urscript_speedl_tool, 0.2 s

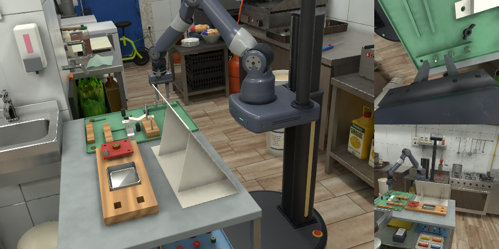R -174 628 1639, -1 100 0, -96 -1 -29, 40. Base. Camera 1556, -4 43 90, 100 8 0

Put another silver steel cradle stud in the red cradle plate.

speedl(in_tool([-0.021, -0.013, 0.018, 0.00, 0.00, 0.02]), a=5)
rq_move(163)
set_base([0.000, 0.000, 0.00])
